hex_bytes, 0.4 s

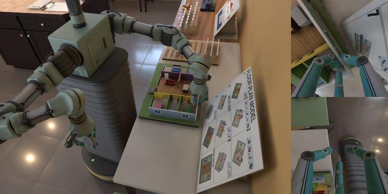R -282 718 486, 0 100 0, -68 -1 73, 44, tips 0 -30 147, 26 15 147, -26 15 147. L 214 845 792, 1 100 -2, 96 -2 -26, 1, tips 0 11 145, 5 -5 143, -5 -5 143. Base. Camera 928, -5 70 71, 100 8 0

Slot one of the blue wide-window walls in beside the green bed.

800800800800800800B168008008008008008008008008007F57FB86A7FC85B800DF080081F81981E7ED8267E07E7826800800800
